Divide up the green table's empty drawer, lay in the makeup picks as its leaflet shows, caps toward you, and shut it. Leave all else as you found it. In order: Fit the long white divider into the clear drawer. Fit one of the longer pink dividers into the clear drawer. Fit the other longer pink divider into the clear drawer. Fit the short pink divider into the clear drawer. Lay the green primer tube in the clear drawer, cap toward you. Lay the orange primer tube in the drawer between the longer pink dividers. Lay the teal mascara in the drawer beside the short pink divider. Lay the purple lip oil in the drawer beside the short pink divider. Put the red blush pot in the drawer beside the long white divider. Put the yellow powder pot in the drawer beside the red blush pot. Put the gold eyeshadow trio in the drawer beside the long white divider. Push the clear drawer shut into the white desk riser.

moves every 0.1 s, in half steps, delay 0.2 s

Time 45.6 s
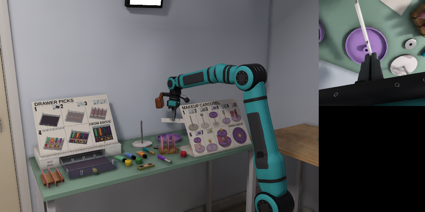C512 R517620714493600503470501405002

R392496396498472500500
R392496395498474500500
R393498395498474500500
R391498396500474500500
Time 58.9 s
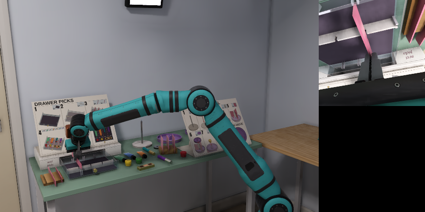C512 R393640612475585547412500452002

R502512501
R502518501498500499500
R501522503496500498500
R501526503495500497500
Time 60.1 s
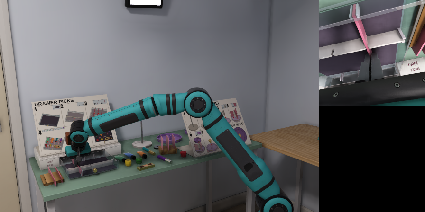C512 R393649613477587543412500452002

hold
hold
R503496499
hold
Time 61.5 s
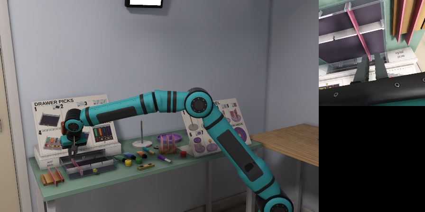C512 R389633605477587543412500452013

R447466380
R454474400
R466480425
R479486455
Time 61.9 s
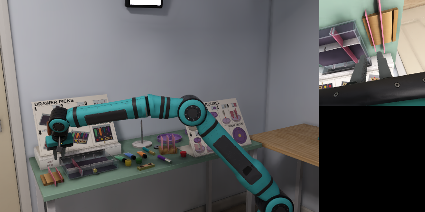C512 R379628585477587543412500452022

hold
R499492490
hold
hold
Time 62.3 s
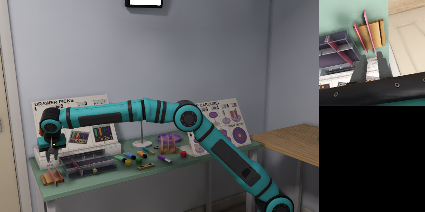C512 R375626577477587543412500452022

hold
R494516515
R485536531
R476564548
R473582554
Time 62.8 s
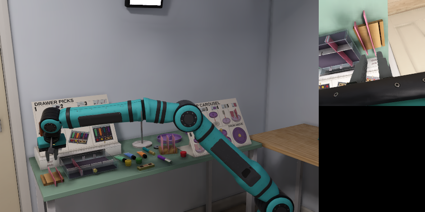C512 R375626577477587543412500452022

R476588548
R482586538
R489572524
R496558511
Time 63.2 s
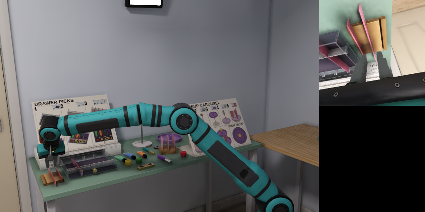C512 R371638585477587543412500452022

R500534504
hold
hold
hold
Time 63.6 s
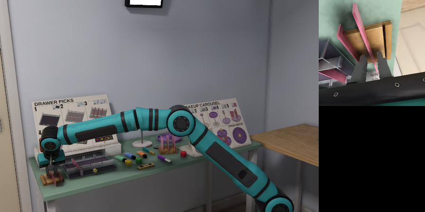C512 R369649588477587543412500452022

hold
R503498499499500502478
hold
hold
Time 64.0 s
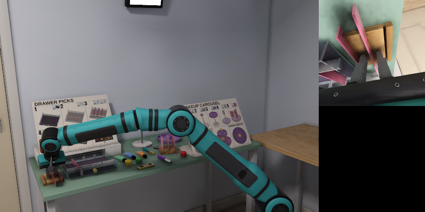C512 R369650588477587543412500452022

R502496501500500500500
hold
hold
hold
R504474500
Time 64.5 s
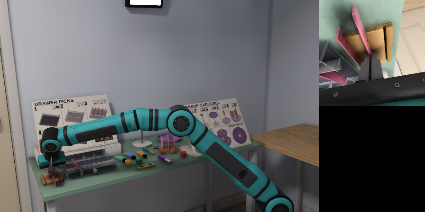C512 R369650588477587543412500452002

R506452501
R513424509
R525410521
R548414542
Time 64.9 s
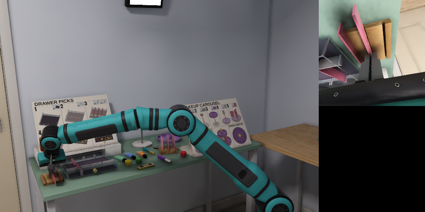C512 R370646588477587543412500452002

R571430562
R590452577
R600472584502500501500
R603490586
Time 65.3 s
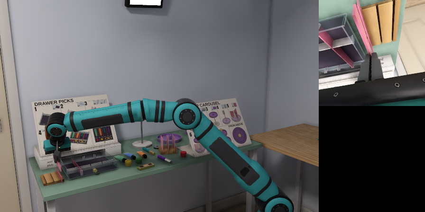C512 R377634595477587543412500452002

R604500589
R600508584504500502500
R593512580505500503500
R575516564505500503500
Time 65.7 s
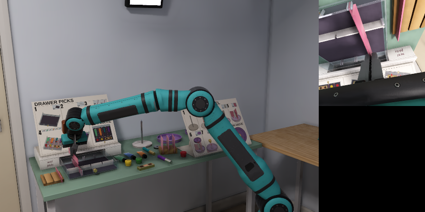C512 R393632609476587543412500452002

R557516550505500503500
R535510528
hold
R509498505
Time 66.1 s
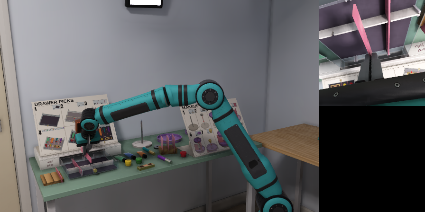C512 R404635619474585546412499452002

hold
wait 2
R503504499
R503512499503502499500
R503518499
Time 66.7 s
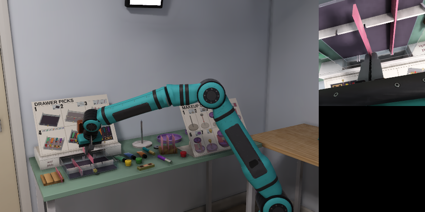C512 R405636620474585546412500452002

R503518499
R505512498500500500500
R507506495
R506502494
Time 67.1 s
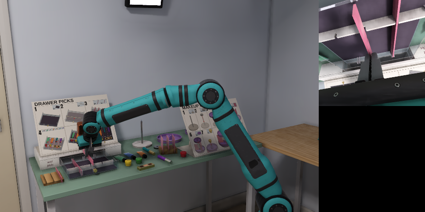C512 R405639620475585547412501453002

R505502496
R503506499
R503512499
R502518501498500499500
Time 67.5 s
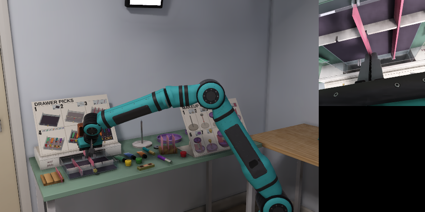C512 R406640619475585547412500452002

R501522503496500498500
R501526503495500497500
R501528503493500496500
R502528501
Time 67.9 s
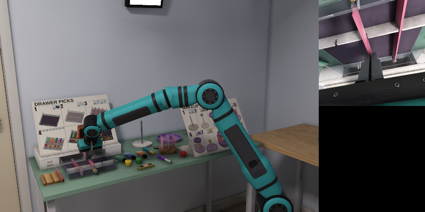C512 R406643619475585546412500452002

R502526501
R502516501498500499500
hold
hold
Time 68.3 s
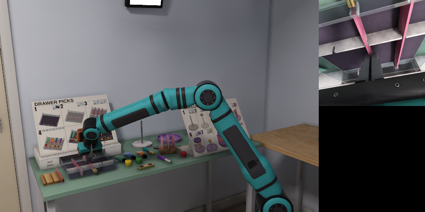C512 R406648620477587544412501452002

hold
R503498499500500500511
hold
hold
